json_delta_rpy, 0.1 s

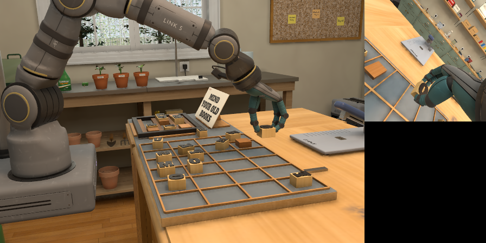R 576 -112 96, 0 0 -100, 100 -1 0, 29, tips 13 19 104, 18 61 105, 3 61 105. Base. Camera 224 -803 297, 21 95 -23, 97 -23 -4

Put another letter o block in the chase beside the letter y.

{"arm": {"position": {"x": -11.0, "y": 20.4, "z": 0.0}, "rotation": {"roll": 0.1, "pitch": 0.7, "yaw": -0.2}, "grip": 0.18}}
